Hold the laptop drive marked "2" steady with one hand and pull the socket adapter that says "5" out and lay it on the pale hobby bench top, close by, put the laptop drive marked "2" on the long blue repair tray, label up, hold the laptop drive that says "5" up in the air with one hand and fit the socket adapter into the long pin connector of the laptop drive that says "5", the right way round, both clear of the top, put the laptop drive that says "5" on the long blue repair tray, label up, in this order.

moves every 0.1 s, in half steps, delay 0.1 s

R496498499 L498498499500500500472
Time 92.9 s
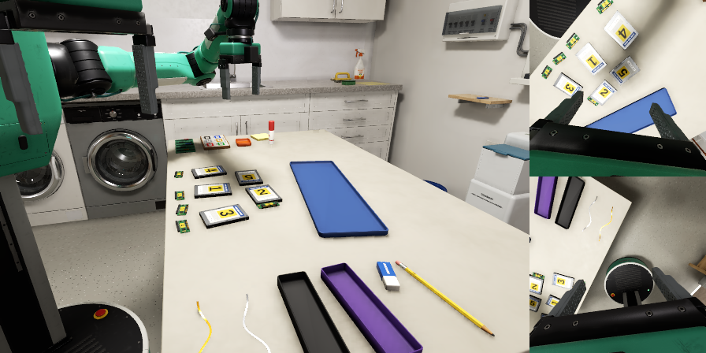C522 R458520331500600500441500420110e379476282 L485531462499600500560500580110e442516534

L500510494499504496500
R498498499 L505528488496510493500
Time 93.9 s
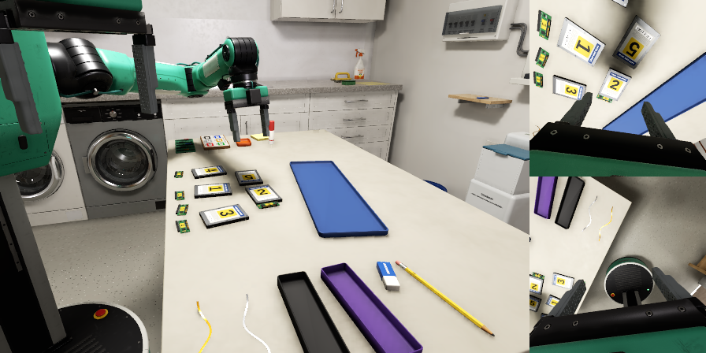C522 R458520331499600500441500420110e379476282 L493562449513597479585500553082e435529536

L516570470485524490500
L516570470483526490500
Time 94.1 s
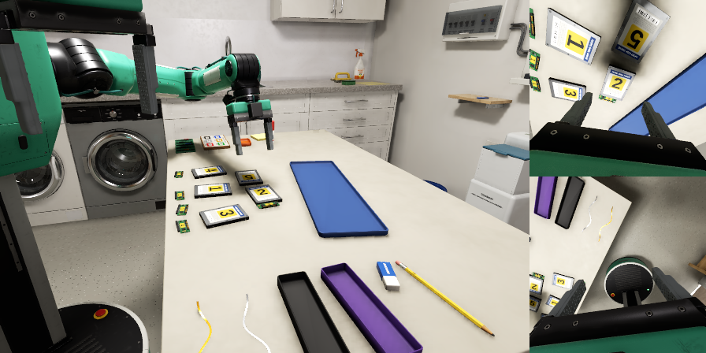C522 R458520331499600500441500420110e379476282 L495570446514595472589500545082e434531537

L516560475485522492500
L511542482488516493500
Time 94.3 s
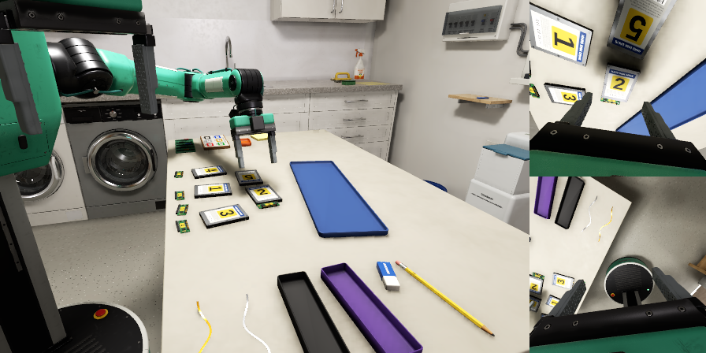C522 R458520331499600500441500420110e379476282 L497577443514593465593500537082e434532537

L505522490493508496500
hold
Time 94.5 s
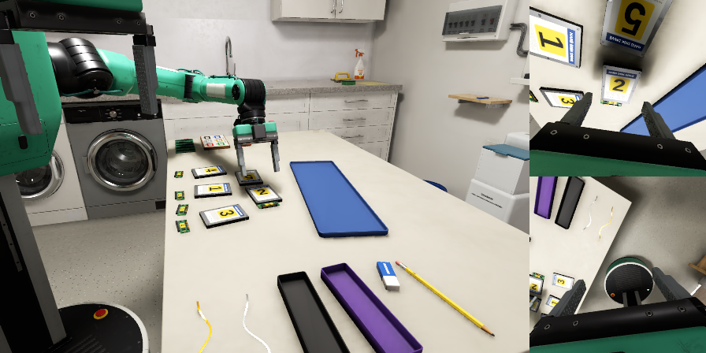C522 R458520331499600500441500420110e379476282 L498580442514591462594500534082e434532537

L498498499
hold
hold
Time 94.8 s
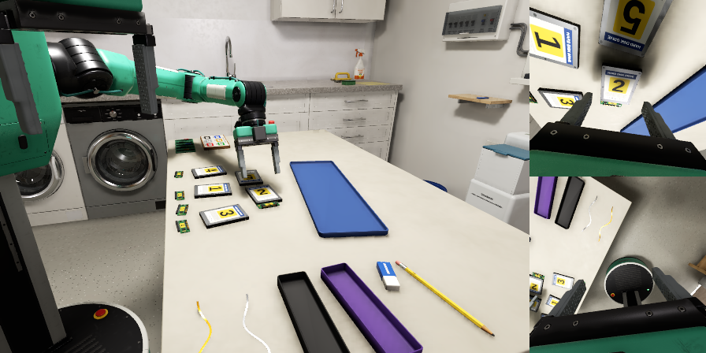C522 R458520331499600500441500420110e379476282 L498580442514591462594500534082e434532537

hold
hold
L496496499
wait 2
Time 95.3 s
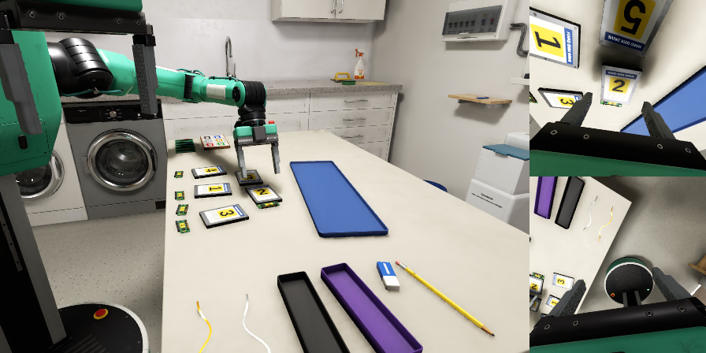C522 R458520331499600500441500420110e379476282 L498580441514591462594500534082e434532537

L496500501
L497516503
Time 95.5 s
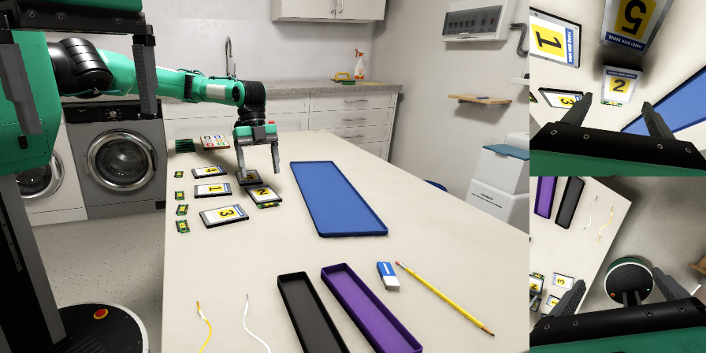C522 R458520331499600500441500420110e379476282 L498580442514591462594500534082e433532537

L497534503500498500500
L498546501
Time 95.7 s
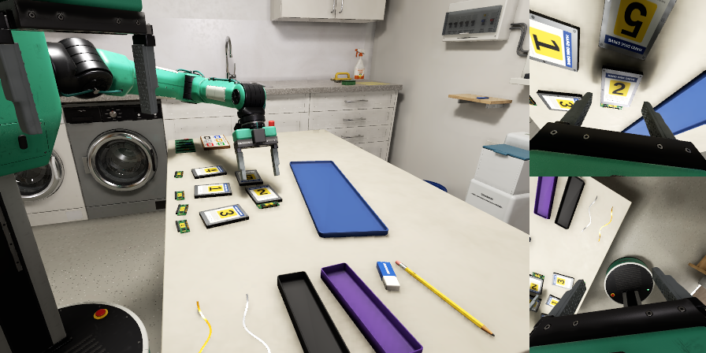C522 R458520331499600500441500420110e379476282 L498584442514591462594500534082e433533537

L496550501e501508498
L498534501e501512498
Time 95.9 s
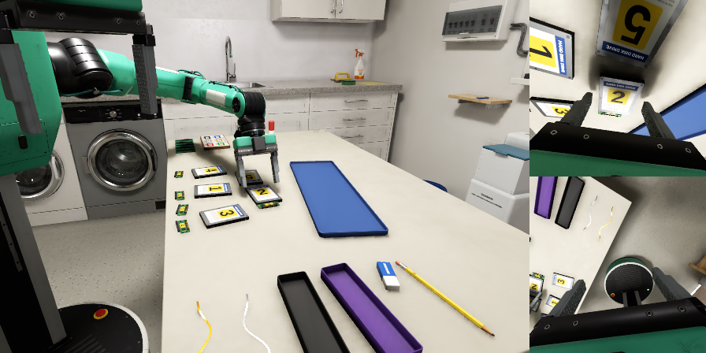C522 R458520331499600500441500420110e379476282 L497590442514591462594500534082e433534537

L498514501
hold
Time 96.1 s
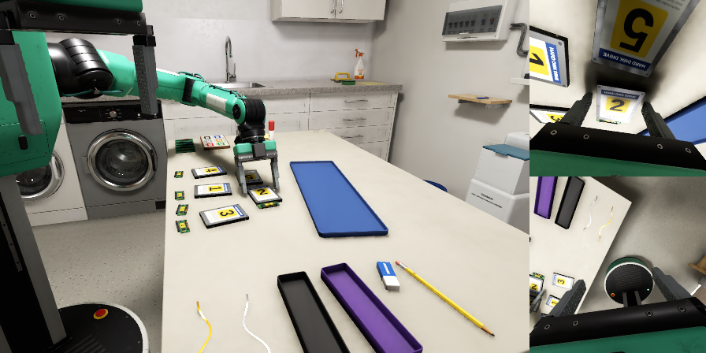C522 R458520331499600500441500420110e379476282 L498592442514591462594500534082e433535537

hold
hold
L498498499500500500460
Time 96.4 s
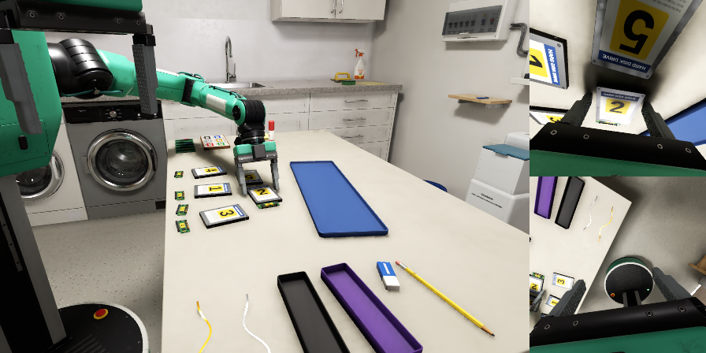C522 R458520331499600500441500420110e379476282 L497592442514591462594500535082e433535537

L498498499500500500460
L498496501500500500460
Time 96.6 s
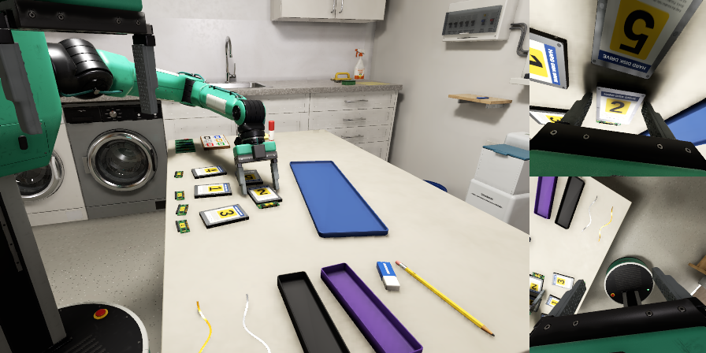C522 R458520331499600500441500420110e379476282 L497592442514591462594500535072e433534537

L498496501500500500490
R498510509500494500460 L498482499500500500490
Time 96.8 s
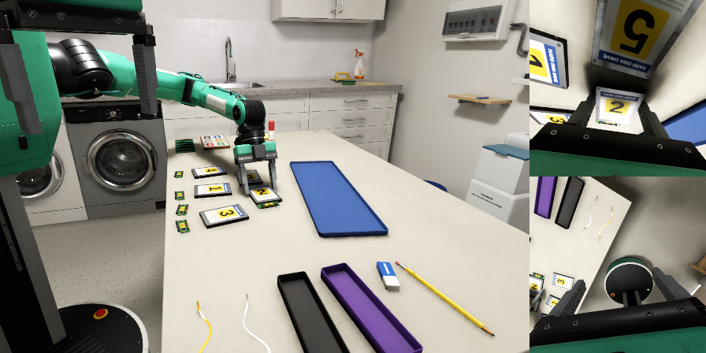C522 R458520331499600500441500420110e379476282 L497592442514591462594500535069e433535537

R502530527500486500460 L498454499499500498490
R507550544500476500460 L497442484499514498500
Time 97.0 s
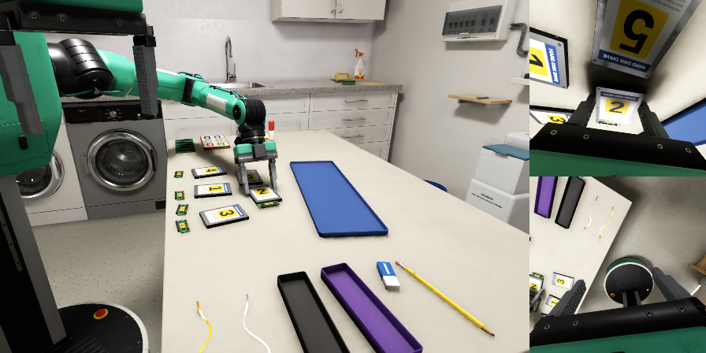C522 R458522332499600500443500418093e381478283 L497590442514591462594500535069e433535537

R511566559499466498480 L496450459500536500500
R513578565499462498500 L500468442500552500500
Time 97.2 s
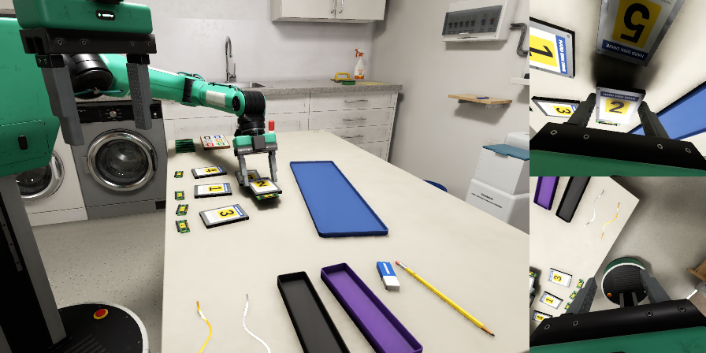C522 R459528338499600500452500412063e384482285 L497583439511591460596500527069e438531535

R513580567500462500500 L501484433500558500500
R511578568500462500500 L501492431500560500500
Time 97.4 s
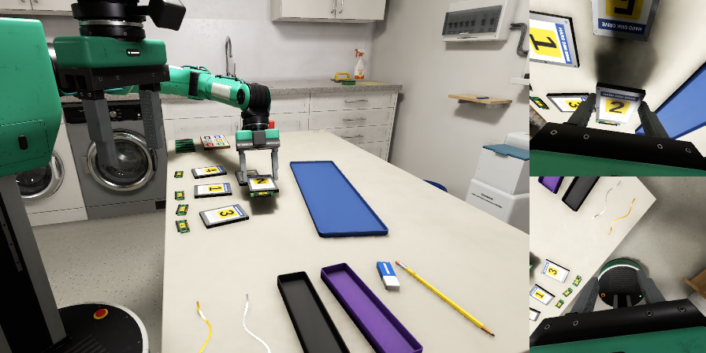C522 R461537345499600500466500406063e389487288 L498581433502591459600500506069e447520531

R509576568499462498500 L499494432499562498500e594370422
R511578568501462498500 L499496432499562498500e586390410
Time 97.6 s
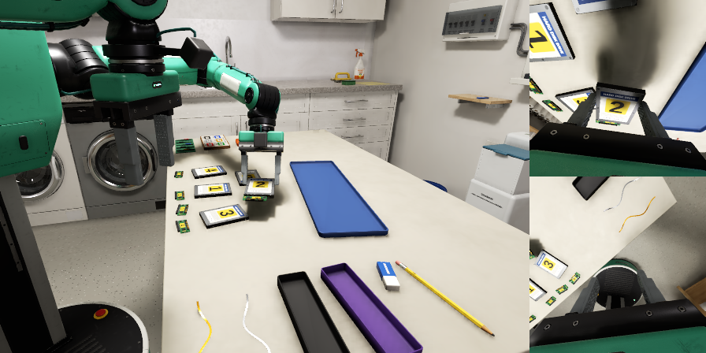C522 R463546353499600500480499402063e394491293 L498581425493591460598500482069e457506522

R511578568502462499500 L499496432500560500500e580418402
R511578568500462500500 L498498430500560500500e573432393
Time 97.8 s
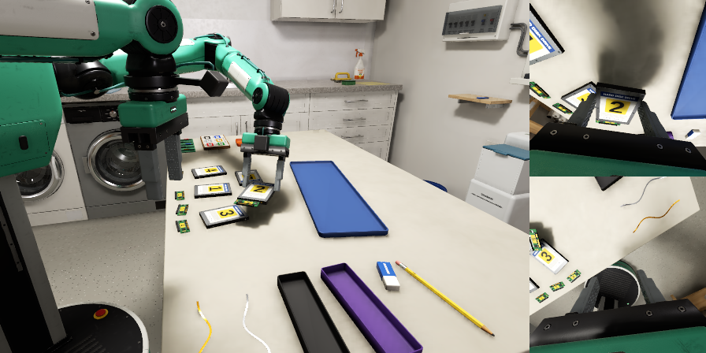C522 R465555360500600500495500400063e398497297 L498581418484592463592500460069e465496512

R511578568499462498500 L498498430499562498500e565442387
R511576568499462498500 L498496430499562498500e558454383
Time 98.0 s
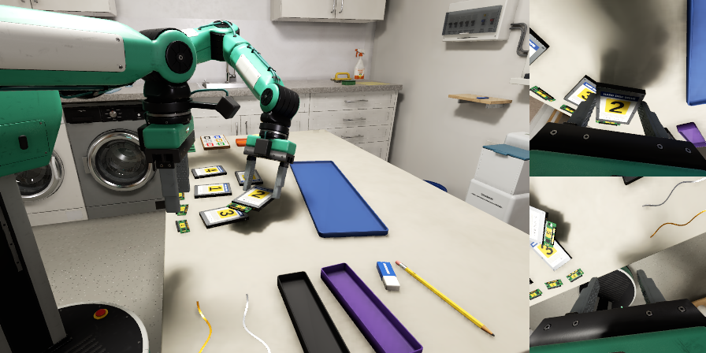C522 R467564368499600500510500400063e402502303 L498581410475591468580500439069e473489499

R511576566500462500500 L499494432500560500500e548466386
R525570564500466500500 L499514440500554500500e542492396
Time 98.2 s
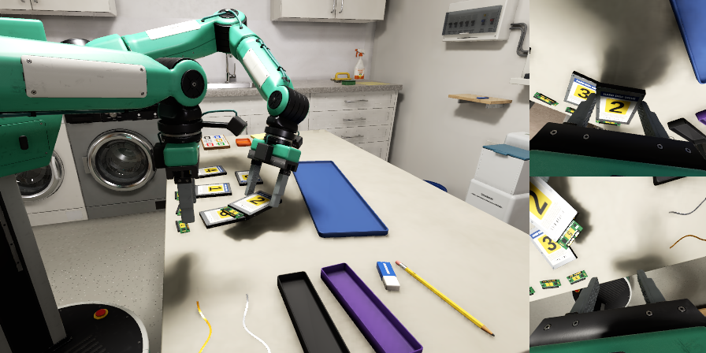C522 R468573376500600500524500403063e406507310 L498581402468591475563500422069e478485486

R547558559501476498500 L499548452500542500500e537520412
R551538547501486498500 L498558471500526500500e528524431
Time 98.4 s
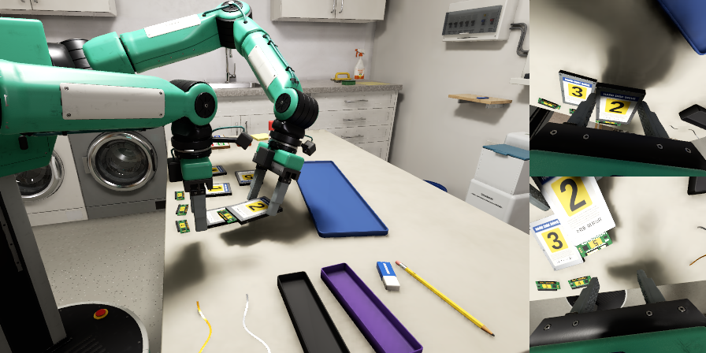C522 R472580382499600500536500407063e409512318 L498584396464591482547501412069e482487476

R534518525 L499540488498510499500e515512458
R515502508 L498516499e505498480
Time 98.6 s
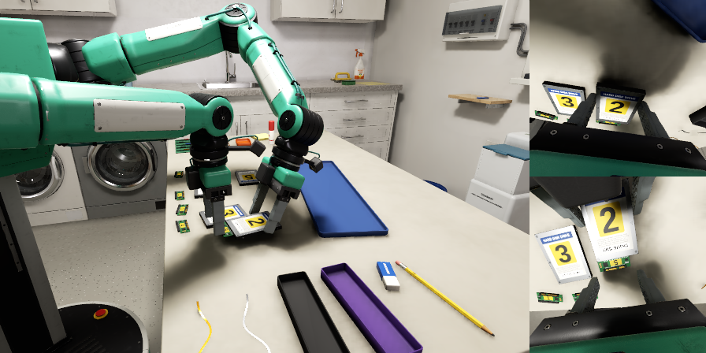C522 R478585387499600500540500408063e411514324 L498591393462591484539501408069e483488471

L496500501e502498491
Le503506495
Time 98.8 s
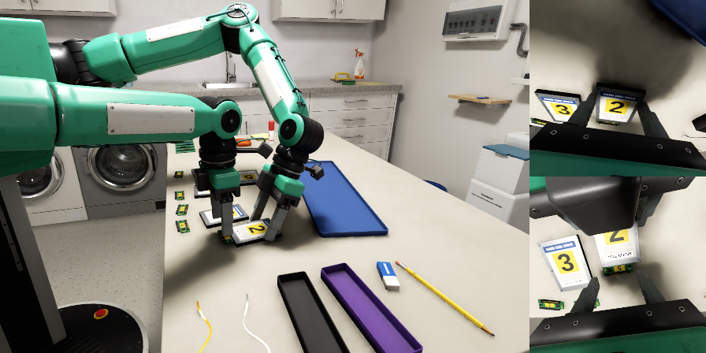C522 R479585387500600500540500408063e411514325 L498592393463591483539499408069e483487471

hold
R500498500
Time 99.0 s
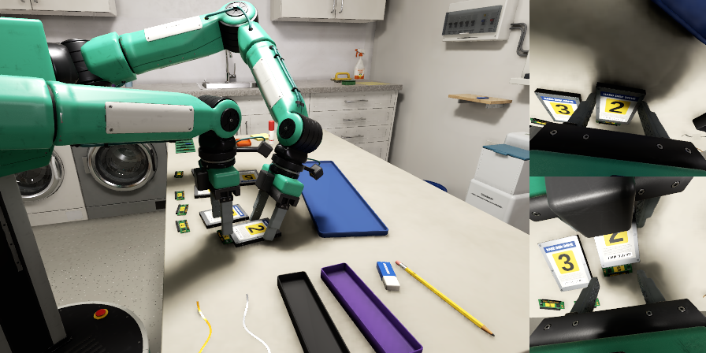C522 R479585387500600500540500408063e411514324 L498592393463591484539500408069e483488471

hold
hold
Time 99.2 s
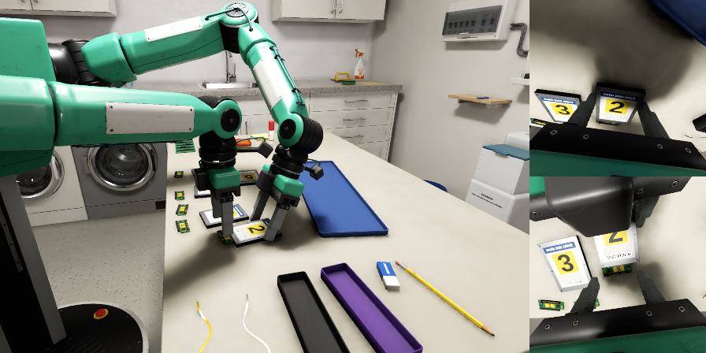C522 R480585387500600500539500408063e411514325 L498592393463591483540499408069e483488471

R496498499
hold
R496496499
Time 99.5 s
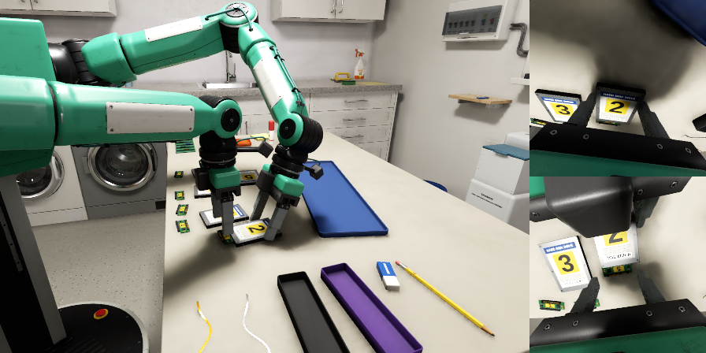C522 R479585387500600500539500408063e411514325 L498592393463591483540499408069e483488471

R494496500
hold
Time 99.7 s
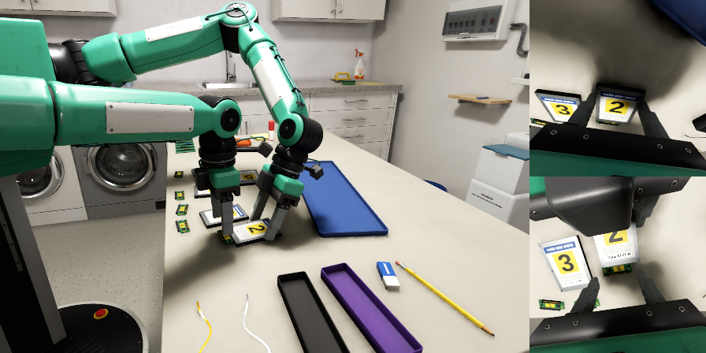C522 R479584387500600500539500408063e411514324 L498592393463591483540499408069e483488471

R498498499
hold
R498500499
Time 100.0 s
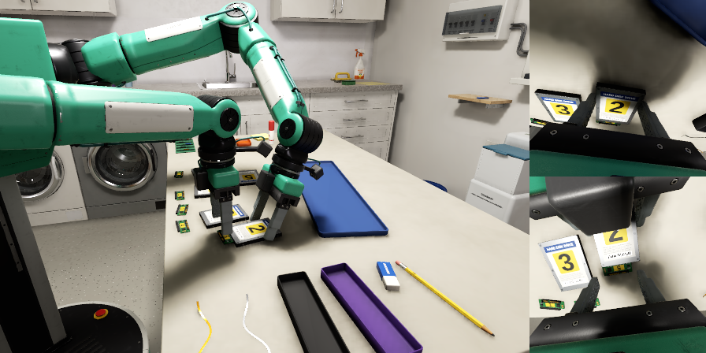C522 R479584387500600500539500408063e411514324 L498592393463591483540499408069e483488471

R498510499
R500522500
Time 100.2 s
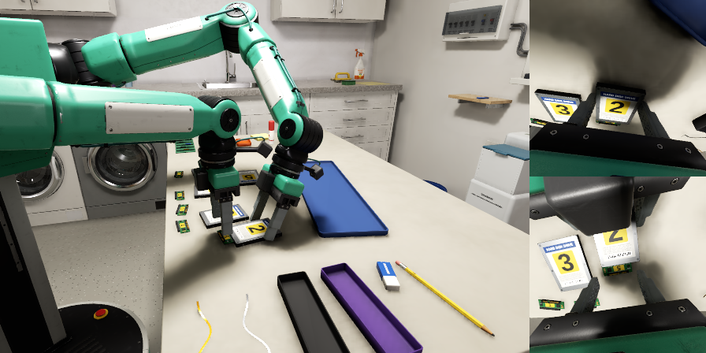C522 R479586387500600500539500408063e411515324 L498592393463591483540499408069e483488471

R500530500
R500532500
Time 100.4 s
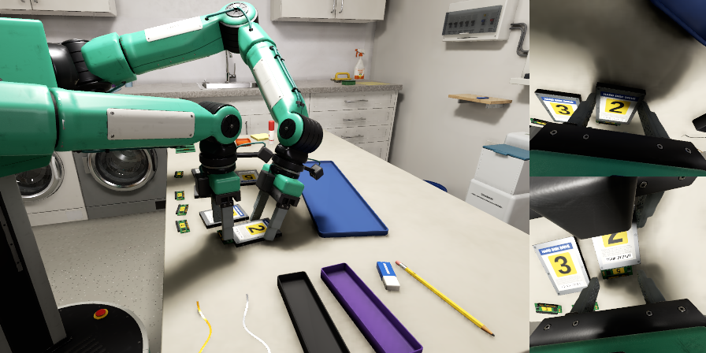C522 R479589387500600500539500408063e411517325 L498592393463591483540499408069e483488471

R498522501
R498510501
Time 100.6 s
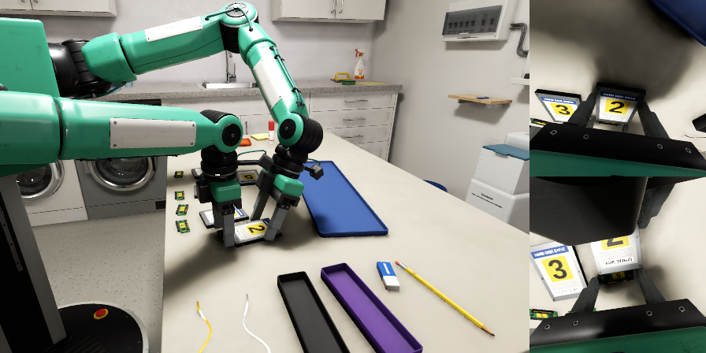C522 R480592387500600500539500408063e411519326 L498592393463591483540499408069e483488471

hold
hold
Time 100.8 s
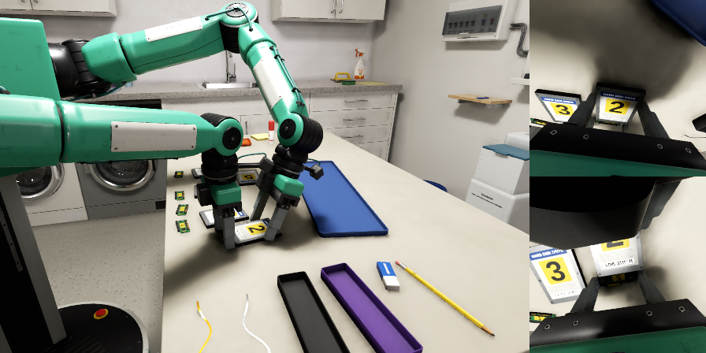C522 R480593387500600500539500408063e411519326 L498592393463591483540499408069e483488471

hold
R496498499500498500460
R496498499500500500460
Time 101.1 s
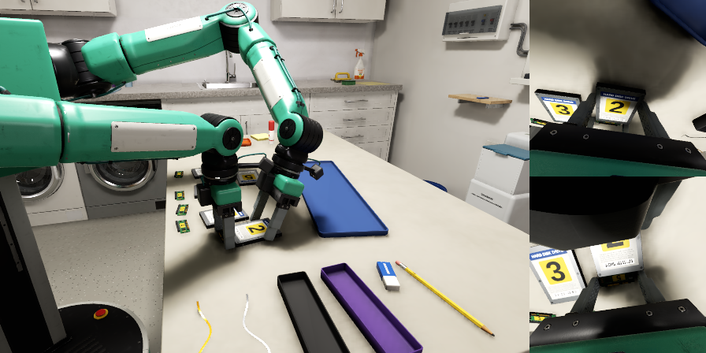C522 R480593387500600500540500408055e411519326 L498592393463591483540499408069e483488471

R498498499499500498460
R498496499499500498490
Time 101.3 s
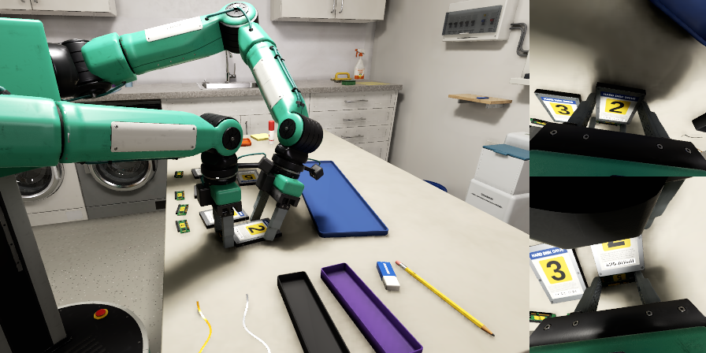C522 R480593387501600500540500408054e411519326 L498592393463591483540499408069e483488471

R495496497500500500490
R491496496499500502490
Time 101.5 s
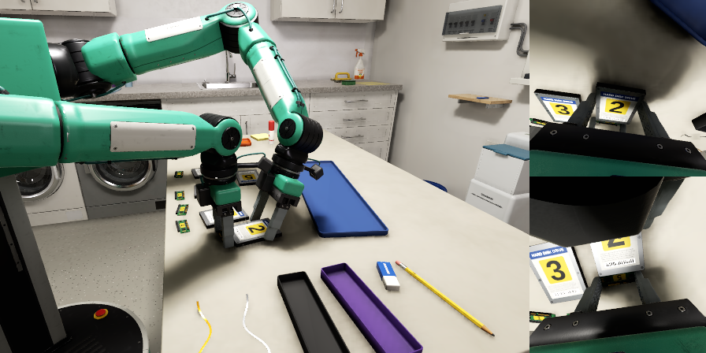C522 R479592387501600500540500408054e411519325 L498592393463591483540499408069e483488471

R488498493499498502500
R485498490499492502500
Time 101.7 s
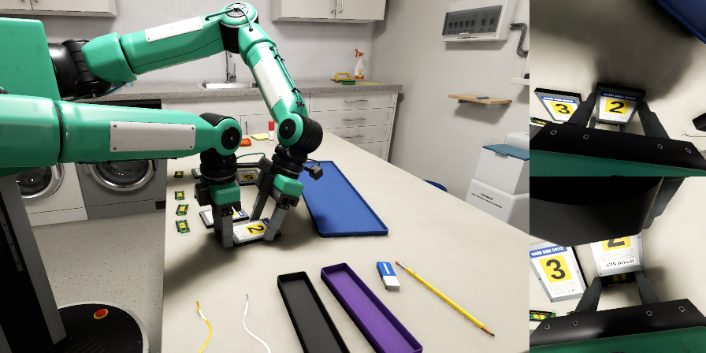C522 R479592387500600500540500409054e411519325 L497592393462591483540499408069e483488471

R483498490497496503500
R481498493497510503500
